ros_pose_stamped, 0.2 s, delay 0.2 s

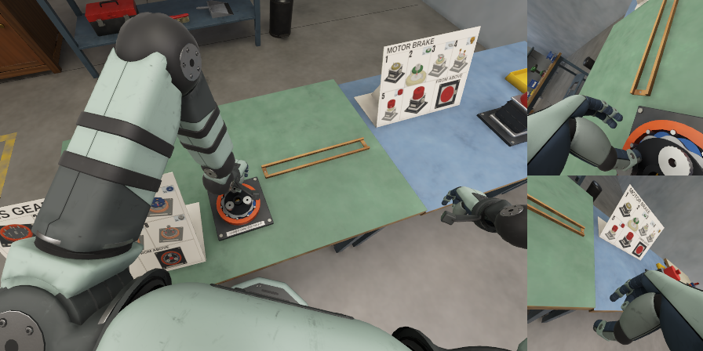R 421 -383 172, 1 0 -100, 98 -18 1, 20, tips 12 16 104, 13 62 105, 5 36 62, -8 34 55. L 445 150 77, 0 -1 -100, -100 -1 0, 44, tips 14 -9 105, 20 -65 106, 5 -65 105, -8 -33 55. Base. Head 12 60. Camera 120 10 718, 49 11 -87, 21 -98 0
right_pose: {position: {x: 0.4207, y: -0.3832, z: 0.1717}, orientation: {x: 0.767, y: 0.642, z: 0.004, w: 0.003}}
right_gripper: {position: 0.0202}
right_thumb: {thumb_x: 0.0125, thumb_y: 0.0165, thumb_z: 0.1041}
right_index: {index_x: 0.0127, index_y: 0.0622, index_z: 0.1051}
right_middle: {middle_x: 0.0055, middle_y: 0.0363, middle_z: 0.0620}
right_ring: {ring_x: -0.0082, ring_y: 0.0339, ring_z: 0.0551}
left_pose: {position: {x: 0.4451, y: 0.1503, z: 0.0774}, orientation: {x: 0.710, y: -0.704, z: 0.003, w: 0.004}}
left_gripper: {position: 0.0436}
left_thumb: {thumb_x: 0.0135, thumb_y: -0.0088, thumb_z: 0.1046}
left_index: {index_x: 0.0199, index_y: -0.0651, index_z: 0.1058}
left_middle: {middle_x: 0.0050, middle_y: -0.0649, middle_z: 0.1053}
left_ring: {ring_x: -0.0081, ring_y: -0.0335, ring_z: 0.0553}
base: {forward: 0.0000, left: 0.0000, turn_left: 0.000}
head: {pan: 0.209, tilt: 1.048}

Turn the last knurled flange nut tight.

right_pose: {position: {x: 0.4206, y: -0.3828, z: 0.1719}, orientation: {x: 0.767, y: 0.642, z: 0.004, w: 0.003}}
right_gripper: {position: 0.0206}
right_thumb: {thumb_x: 0.0126, thumb_y: 0.0164, thumb_z: 0.1041}
right_index: {index_x: 0.0128, index_y: 0.0615, index_z: 0.1051}
right_middle: {middle_x: 0.0055, middle_y: 0.0362, middle_z: 0.0620}
right_ring: {ring_x: -0.0081, ring_y: 0.0341, ring_z: 0.0549}
left_pose: {position: {x: 0.4288, y: 0.1636, z: 0.0761}, orientation: {x: 0.708, y: -0.707, z: 0.001, w: 0.001}}
left_gripper: {position: 0.0359}
left_thumb: {thumb_x: -0.0023, thumb_y: -0.0162, thumb_z: 0.1020}
left_index: {index_x: 0.0198, index_y: -0.0657, index_z: 0.1057}
left_ring: {ring_x: -0.0081, ring_y: -0.0336, ring_z: 0.0545}
base: {forward: 0.0001, left: -0.0001, turn_left: -0.001}
head: {pan: 0.207, tilt: 1.048}
